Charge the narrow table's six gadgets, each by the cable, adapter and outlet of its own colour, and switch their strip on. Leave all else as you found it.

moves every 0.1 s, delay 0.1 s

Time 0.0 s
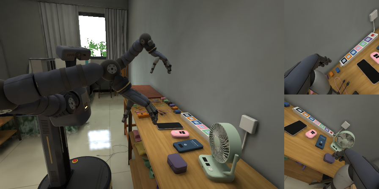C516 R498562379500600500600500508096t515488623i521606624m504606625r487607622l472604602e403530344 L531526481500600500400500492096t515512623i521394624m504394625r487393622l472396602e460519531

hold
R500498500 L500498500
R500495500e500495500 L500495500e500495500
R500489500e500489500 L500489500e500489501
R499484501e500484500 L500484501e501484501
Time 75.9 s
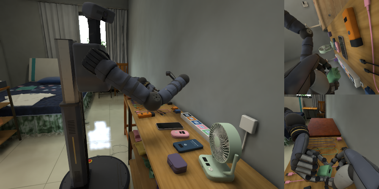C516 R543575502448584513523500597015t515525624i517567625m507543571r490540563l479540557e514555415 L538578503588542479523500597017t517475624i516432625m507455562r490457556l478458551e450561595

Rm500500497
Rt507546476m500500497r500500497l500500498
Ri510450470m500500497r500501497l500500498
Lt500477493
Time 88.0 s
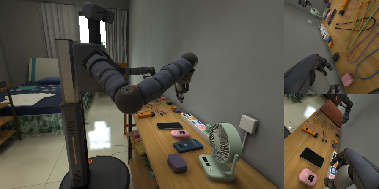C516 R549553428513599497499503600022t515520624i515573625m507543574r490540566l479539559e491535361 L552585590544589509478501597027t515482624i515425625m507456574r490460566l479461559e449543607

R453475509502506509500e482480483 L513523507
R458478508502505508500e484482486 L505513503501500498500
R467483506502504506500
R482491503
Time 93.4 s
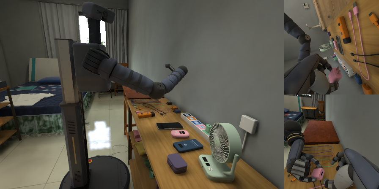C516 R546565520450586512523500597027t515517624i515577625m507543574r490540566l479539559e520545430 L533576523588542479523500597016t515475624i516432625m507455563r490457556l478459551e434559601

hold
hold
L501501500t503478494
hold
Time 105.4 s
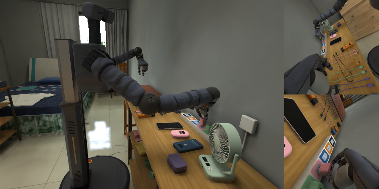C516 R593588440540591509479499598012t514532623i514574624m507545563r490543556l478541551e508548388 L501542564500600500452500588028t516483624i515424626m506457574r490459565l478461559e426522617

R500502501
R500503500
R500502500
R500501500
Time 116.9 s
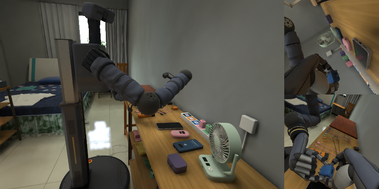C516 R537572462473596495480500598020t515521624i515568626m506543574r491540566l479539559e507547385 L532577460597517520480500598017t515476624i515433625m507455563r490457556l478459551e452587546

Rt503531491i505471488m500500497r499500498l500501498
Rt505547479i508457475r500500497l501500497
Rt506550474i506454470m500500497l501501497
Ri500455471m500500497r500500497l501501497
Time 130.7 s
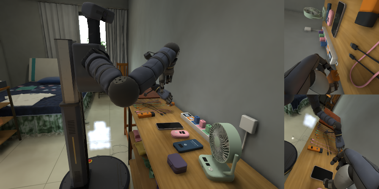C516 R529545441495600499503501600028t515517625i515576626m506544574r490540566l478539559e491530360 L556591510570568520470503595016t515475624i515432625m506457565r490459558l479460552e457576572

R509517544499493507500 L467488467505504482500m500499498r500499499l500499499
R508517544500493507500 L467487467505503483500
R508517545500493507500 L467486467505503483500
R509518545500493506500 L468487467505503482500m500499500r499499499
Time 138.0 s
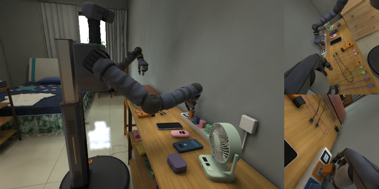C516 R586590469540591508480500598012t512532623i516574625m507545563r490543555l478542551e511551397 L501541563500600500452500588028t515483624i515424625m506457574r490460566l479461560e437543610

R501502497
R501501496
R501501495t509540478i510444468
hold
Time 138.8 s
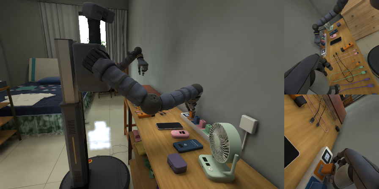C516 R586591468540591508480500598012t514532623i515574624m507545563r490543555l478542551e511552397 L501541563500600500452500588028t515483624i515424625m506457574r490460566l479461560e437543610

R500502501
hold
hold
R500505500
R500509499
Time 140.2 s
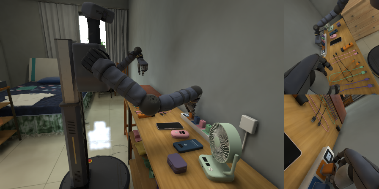C516 R586593468541591509480499598012t512532623i515574624m507545563r490543555l478542551e510553397 L501541563500600500452500588028t515483624i515424625m506457574r490460566l479461560e437543610

Rt499499499i500503500
Rt500500499i500503500
hold
R500500500t501499500
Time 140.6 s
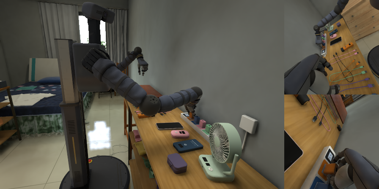C516 R586595468540591508480500598015t511530622i514577624m507545563r490543555l478542551e510553397 L501541563500600500452500588028t515483624i515424625m506457574r490460566l479461560e437543610

R500489500
R500478499t504494502i501498501m500498512r500497510l501497509
R501475496497500499500t504494502i501496501r500497511e507485494
R502479493492500499500t503499501m500499509r500498509
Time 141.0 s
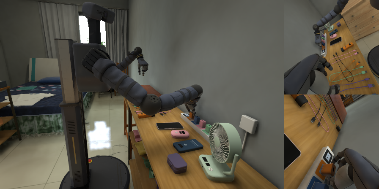C516 R586591468540591508480500598017t512529623i514577624m507544565r490542557l478541552e510552397 L501541563500600500452500588028t515483624i515424625m506457574r490460566l479461560e437543610

R503488490489500499500t502509499i501490499m500501500r500500501l500500501
R503497491490500499500t500496500i500499500m500501500r500500501l500500501
R501507494494500500500
R500513498497499500500l500500501
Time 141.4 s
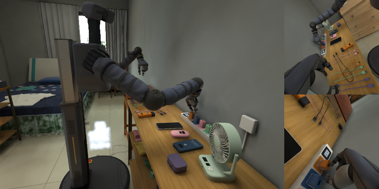C516 R587585463541591495481514597015t515527624i515571625m507544573r490540565l479539559e514546396 L501541563500600500452500588028t515483624i515424625m506457574r490460566l479461560e437543610

R499517500
R498520499
R498525498
R499529497i500506502
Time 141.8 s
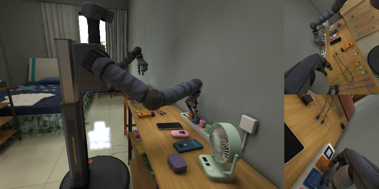C516 R587588464543590496480514597019t515521624i515567623m507544574r490540566l479539560e513547396 L500541563501600500452500588028t515483624i515424625m506457574r490460566l479461560e437543610

R500529495i500509503
Ri500511504
Ri500513504
Ri500514504
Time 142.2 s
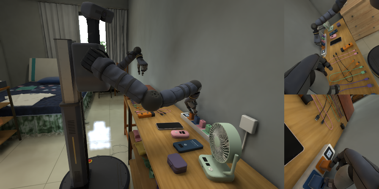C516 R587589465544590497480513597019t515521624i515566624m507544574r490540566l479539560e512548396 L500541563501600500452500588028t515483624i515424625m506457574r490460566l479461560e437543610

Ri501515503
Ri501516503
Ri501516503
R500523495i502517503 L508504499500500500500t500499500
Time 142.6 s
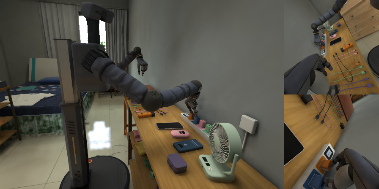C516 R587589464544590497480513597020t515521624i515568624m507544574r490540566l479539560e512548396 L500541563501600500452500588028t515483624i515424625m506457574r490460566l479461560e437543610

R500514496i502518502 L520514498501501497500
R499501497496500503500 L533524496502503494500
R498481498497501504500i503516501 L541529495503504492500
R492463498499502504500 L542531495503504491500
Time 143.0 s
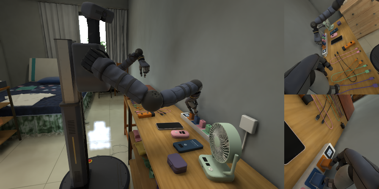C516 R587588462541591495481514597025t515521624i515578627m507544574r490540566l479539560e513546395 L510548562506600502455501589027t515482624i515424625m506457574r490460566l479461560e441548607

R479456490502503505500i501499500 L540531496503504490500
R466463482503505507500i498489499 L539532495504504489500
R461471478503506508500i498487499 L541532494504504489500
R460474478503506509500 L543533494504503490500
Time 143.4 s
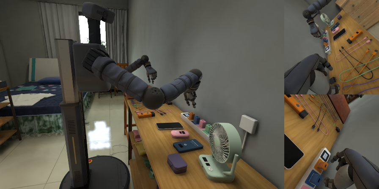C516 R576571458534594495485510598026t515521624i516579626m507544574r490540566l479539560e510542385 L527562561520598506460502592027t515482624i515424625m506457574r490460566l479461560e448555600

R459475478503506509500i500496499e480489466 L543533495504503490500
R457475478503506509500e478488466 L542533496504504489500
R457474478503506509500e478485468 L541533495505504489500
R457474478503506509500e476485469 L541533495505503490500
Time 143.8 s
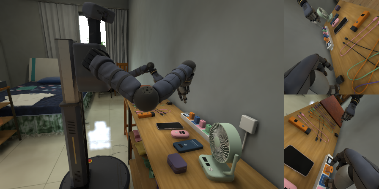C516 R558560448522598496493505600022t515521624i515573625m507544574r490540566l479539560e501537370 L546576559534593510466502594027t515482624i515424625m506457574r490460566l479461560e455561593

R458474477503507509500 L541533495505503490500
R458475478503507509500 L537531496504503491500
R458474478502506509500 L525528497503502493500
R459475479502506509500 L512522499
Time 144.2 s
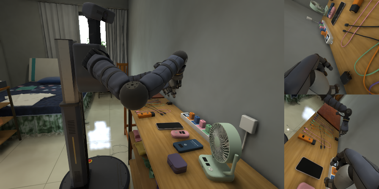C516 R540549439510599499503501600022t515521624i515573625m507544574r490540566l479539560e489529358 L563589557546588514470500595027t515482624i515424625m506457574r490460566l479461560e462564585

R465479482502505507500 L504512501
R475485487501504506500 L500504501500500499500
R488492494
R497498499 L500500500
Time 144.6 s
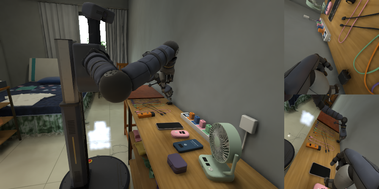C516 R528542432502600500509500600022t515521624i515573625m507544574r490540566l479539560e481522352 L565594557548587515471500596027t515482624i515424625m506457574r490460566l479461560e462565584

R500500500 L501500500
hold
L499504500
R500500500 L499516500500499500500
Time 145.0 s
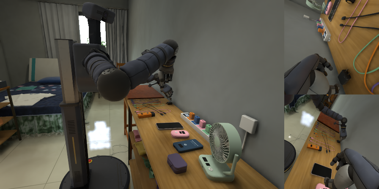C516 R527541432500600500510500600022t515521624i515573625m507544574r490540566l479539560e480521351 L565594557548587515471500596027t515482624i515424625m506457574r490460566l479461560e461565584

L499526500500498500500
L499526500
L499520501
L499510500
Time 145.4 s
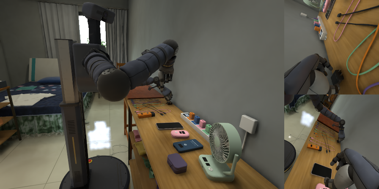C516 R527541432500600500510500600022t515521624i515573625m507544574r490540566l479539560e480521351 L565603557547587516469500595027t515482624i515424625m506457574r490460566l479461560e459568582

hold
hold
hold
Rt500496500i500504500 Lt500495500i500505500
hold
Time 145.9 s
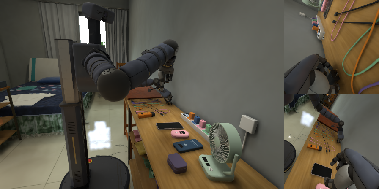C516 R527541432500600500510500600022t515521624i515573625m507544574r490540566l479539560e480521351 L564605557548587516469500595027t515482624i515424625m506457574r490460566l479461560e459569582

Ri500503500 Li500505500
Lt500496500i500505500
Li500505500
Lt500496500i500505500
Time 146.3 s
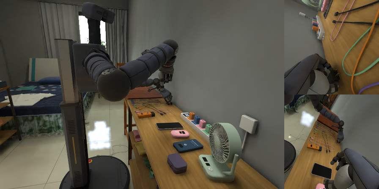C516 R527541432500600500510500600028t515517624i515576625m507544574r490540566l479539560e480521351 L564605557548587516469500595020t515477624i515429626m506457574r490460566l479461560e459569582

Lt500496499i500506499l500500499
Lt501487497i502514496m500500497r500499498l500500497
Lt502479494i503521493r500500497l501500497
Lt502478494i503521493m500500497
R501501504 L500497500t502476493i503522493m500500497r500500497l501499497
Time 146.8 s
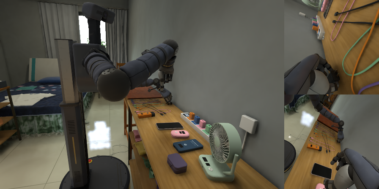C516 R527541432500600500510500600028t515517624i515576625m507544574r490540566l479539560e480521351 L564605557548587516469500595016t515476624i515433625m506457571r490460564l479461557e459569582

R505504517500498502500 L500488500m500500497r500500497
R509508531500496503500 L498480496500500498500m500500497
R512512541499495504500 L493478485502501493500m500500497r500500497l500500498
R513512545499495505500 L485480474503502487500
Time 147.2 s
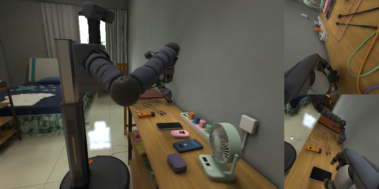C516 R530545443496600499505501600028t515517624i515576625m507544574r490540566l479539560e493530361 L563598554552584516469500595016t515475624i515432625m506456567r490460560l479460554e457568583

R513512547499495505500 L480482465503503483500m500500497r500499497l500500498
R512512546499495505500 L478484461503503482500
R513512546500494505500 L478486460504503483500
R514513546500494504500 L479487460504502483500m500499498r499499498l500499499e474520483
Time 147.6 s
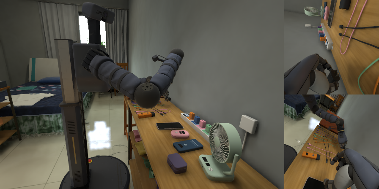C516 R535550463488599497496502600028t515517624i515576625m507544574r490540566l479539560e509537380 L555590538571568518474502596016t515475624i515432625m507456565r490459558l479460552e446575582

R514513547500495504500 L479487460504502482500e474521478
R513512546500495505500 L479487460504502482500e475520476
R512512546501495505500 L479487460505502482500e476519473
R513513546501495504500 L479487460505502482500r500498499l500499499e475519470
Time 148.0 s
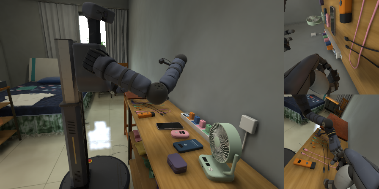C516 R540554480481598496489502599028t515517624i515576625m507544574r490540566l479539560e516539395 L548585523585548520476502597016t515475624i515432625m507455563r490459556l478459552e438582574

R514513546501495504500 L479487460505502482500e474517467
R513511544500495504500 L481488462505502483500e475514467
R510509536500496504500 L484490469504501486500e479510471
R507507526501497502500 L488492477503501490500
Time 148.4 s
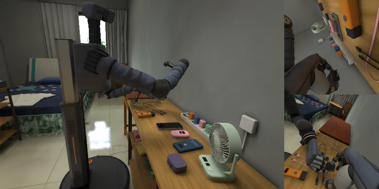C516 R545560501474596494481501598028t515517624i515576625m507544574r490540566l479539560e523538420 L540578506595522520479500598016t515475624i515432625m507455563r490457556l478458551e425590558

R504504513501499501500 L494496488501501495500
hold
L500501500500500500500
hold
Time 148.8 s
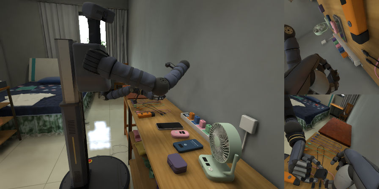C516 R546561505473596494480500598028t515517624i515576625m507544574r490540566l479539560e523538423 L538577502597517520480500598016t515475624i515432625m507455563r490457556l478458551e423591555

hold
R497513499500500501500
R494525499
R493527499499500501500
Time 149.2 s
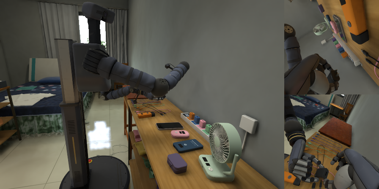C516 R545565504472596494480500598028t515517624i515576625m507544574r490540566l479539560e523539423 L538577503596517520480500598016t515475624i515432625m507455563r490457556l478458551e423591555

R494520499
R496511500
hold
R500500500
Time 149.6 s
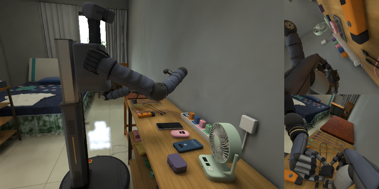C516 R543572504472596494480500598028t515517624i515576625m507544574r490540566l479539560e521544422 L538577503596517520480500598016t515475624i515432625m507455563r490457556l478458551e423591555

hold
Rt500504500i500496500
Rt500505500
Ri500495500
Rt500504500i500496500
Rt500503500i500496500
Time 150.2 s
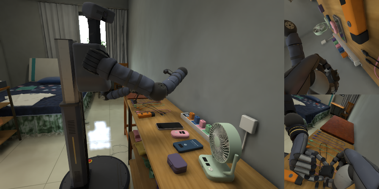C516 R543572504472596494480500598021t515522624i515571625m507544574r490540566l479539560e521544422 L538577503596517520480500598016t515475624i515432625m507455563r490457556l478458551e423591555

Rt500503500i500496500
Rt500498500i500496500
Rt501500500i500499500
Rt502520495i503482494m500500499r500500498l500500498
Rt504539485i506464483m500500497r500500497l501500497
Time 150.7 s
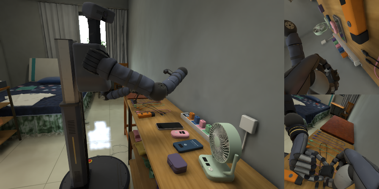C516 R543572504472596494480500598020t515521624i515569625m507544574r490540566l479539560e521544422 L538577503596517520480500598016t515475624i515432625m507455563r490457556l478458551e423591555

Rt506550474i508454472 Lt501477493
Rt506549475i508455473m500500497r500500497l501501497
Rm500500497r500500497
Ri509453472m500500497l500500498
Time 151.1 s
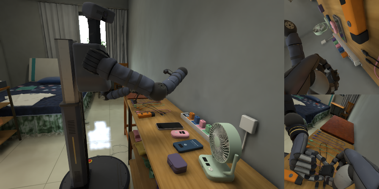C516 R543572504472596494480501598015t515526623i516568625m507544571r490540563l479539557e521544422 L538577503596517520480500598017t515476624i515433625m507455563r490457556l478458551e423591555

Rm500500497r500500497l500500498
R500499501 Lt501483495i503516495
R503493500501500499500t507545476m500500497r500500497l500501498 Lt500494499i501506499
R508488498501500496500 L498499499t500501500i500499500
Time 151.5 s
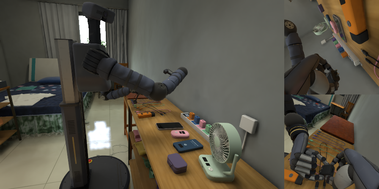C516 R544572504472596494480501598014t515527623i515569625m507544567r490540560l479540554e521544422 L538577503596517520480500598017t515476624i515433625m507455563r490457556l478458551e423591555

R518491492502500491500m500500497r500501498l500501498 L489499497t501502500i500498500
R528497485503500486500e502492485 L481498497500500501500t501503500i500497500
R532503480504500483500t505542478i511448470m500501498l500501498e500495480 L482491506498500505500t500506500i500493500m500501502r500501502l500501501
R533505479504500481500r499501499 L488485517496499510500t500505500m500501506r500502504l500502504
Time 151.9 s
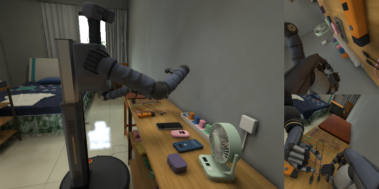C516 R551570501483598496480500598013t516530623i514571625m507544564r490541558l478541552e521541419 L534576502596518520480500598020t515478624i515431625m507455563r490457556l478458551e420591555

R534506480504500481500 L499482527494499515500r500503505l501503504
R535506480503500481500 L508482532493499517500i500498500m500500506r500501506l501502505
R535507480503500481500t504540478r500502499 L510481534493498517500m500500506l501500503e534490524
R534507479504500481500 L508482534493498517500r500500504l500500503e532488522
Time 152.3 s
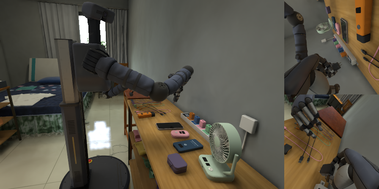C516 R569572491514599503480500598013t516530623i514572624m507545563r490541557l478542551e520542408 L533569514590540518478505597027t515483624i515424625m507457570r490459562l478461556e430587566

R532508479504500481500 L504481534493498517500l500500503e530485524
R529511482504500482500 L501480535494498517500r500500502l500500502e528482525
R518519490502500489500 L497481534494498518500r500500502e525481523
R506526497 L494481534494497518500l501500501
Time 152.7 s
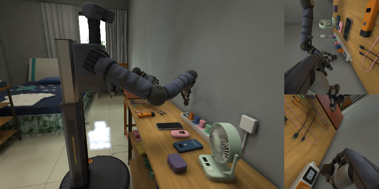C516 R582575484537592508480500598013t516530623i514572624m507545563r490543556l478542551e517544403 L534563527578560516474508596028t515483624i515424625m507457574r490460565l478461559e439582574

R500525500 L490481533494497517500
R499519500 L486482531494497517500
R499510500 L482482528494497518500
L480483527495496518500e511482517
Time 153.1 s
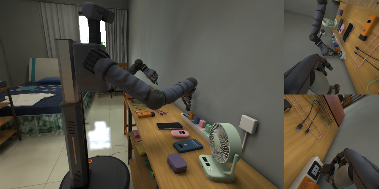C516 R584585483540591508480500598013t516530623i514572624m507545563r490543556l478542551e515549403 L529555540559580512468510594028t515483624i515424625m507457574r490460566l479461560e446573584

L479484526495496517500
L477485525495496518500e501477523
Rt504540479 L475485523496497518500e493468532
L474486522496497518500e486463536
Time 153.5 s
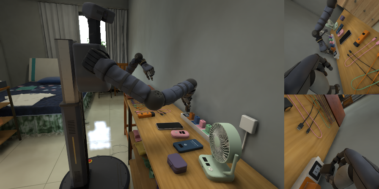C516 R584586483540591508480500598013t516530623i514572624m507545563r490543556l478542551e515549403 L519549551536593507461508592028t515483624i515424625m507457574r490460566l479461560e449565592

L473487521496496518500e481462534
L474487520496496517500e478463530
L477490516496497515500e479468523
L482492512497497512500e486479514
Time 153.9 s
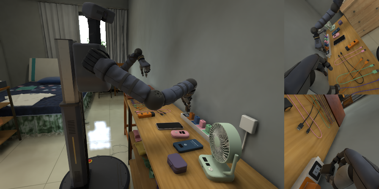C516 R584586483540591508480500598013t515530623i514572624m507545563r490543556l478542551e515549403 L505543561509600502454502589028t515483624i515424625m507457574r490460566l479461560e439546609

L490496507
L497499502500500502500
hold
hold
